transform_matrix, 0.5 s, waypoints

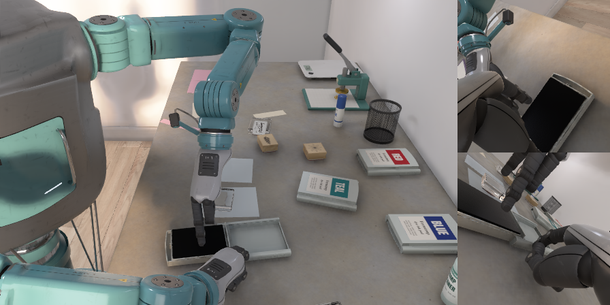R 539 182 -2, -7 36 -93, -16 92 36, 0, tips 33 78 95, 28 109 122, 5 40 64. L 417 233 57, -9 12 -99, -63 76 15, 69, tips 15 10 124, 16 -105 124, 6 -44 75. Camera 869 -140 575, -61 58 -54, 69 72 0
right matrix: -0.985 -0.163 -0.065 0.539 -0.175 0.918 0.357 0.182 0.002 0.363 -0.932 -0.002; gripper: 0.000; thumb: 0.033 0.078 0.095; index: 0.028 0.109 0.122; middle: 0.005 0.040 0.064
left matrix: -0.771 -0.631 -0.085 0.417 -0.637 0.761 0.124 0.233 -0.013 0.150 -0.989 0.057; gripper: 0.069; thumb: 0.015 0.010 0.124; index: 0.016 -0.105 0.124; middle: 0.006 -0.044 0.075

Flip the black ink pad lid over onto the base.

right matrix: -0.985 -0.162 -0.058 0.539 -0.172 0.925 0.339 0.182 -0.002 0.344 -0.939 -0.006; index: 0.027 0.104 0.123
left matrix: -0.765 -0.640 -0.065 0.380 -0.638 0.768 -0.052 0.189 0.084 0.002 -0.996 0.027; index: 0.015 -0.104 0.124
